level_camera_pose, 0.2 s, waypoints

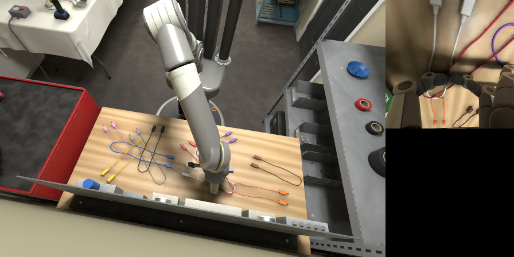R 131 811 191, 18 98 1, 20 -4 98, 5, tips 0 -17 158, 30 121 161, 0 11 160, -30 120 161. Base. Camera 1666, 3 89 46, 100 -3 0
R533703298518598501520496598005t500500500i500500500m500500500r500500500 B500500500

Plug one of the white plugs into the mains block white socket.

R533703298518598501520496598000t500503500i500504496m500495500r500505496
